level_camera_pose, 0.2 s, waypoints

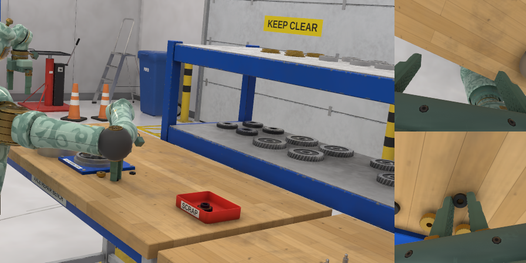R -218 522 1777, -1 100 0, -33 0 -94, 21. L -682 339 2258, -1 100 0, 77 1 -64, 110. Base. Camera 537, 2 19 98, 100 -9 0
R446631694499600500467500406021 L330585814499600500577501436110 B500500500

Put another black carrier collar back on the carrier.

R441619700499600500466500406000 L330585815500600500577500436110
